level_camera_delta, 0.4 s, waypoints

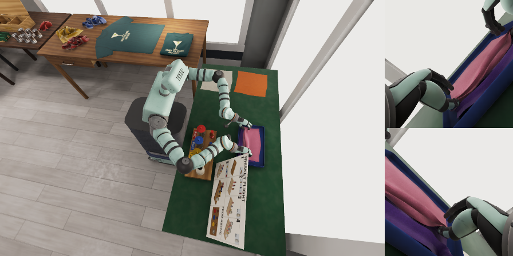R 285 1095 398, 40 91 -12, 87 -42 -27, 21, tips 13 23 104, 18 56 105, 3 56 105. L 311 1092 590, 40 91 -12, -87 42 27, 21, tips 12 -23 105, 18 -56 105, 3 -56 105. Base. Camera 1129, -5 87 49, 100 6 0

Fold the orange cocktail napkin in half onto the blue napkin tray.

R486490503502500508501t500499500i500500500m500500500 L494486501504501509500t500500500i500500500m500500500 B500500500
